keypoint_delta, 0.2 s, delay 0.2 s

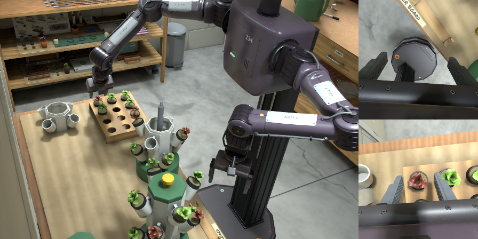R -292 1028 1456, -20 88 42, 91 0 42, 55. L 240 949 875, 0 100 0, -94 0 34, 110. Base. Camera 1138, 5 62 78, 100 -8 0

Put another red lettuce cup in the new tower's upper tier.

R500536500499500499499500499 L500500500 B500500500
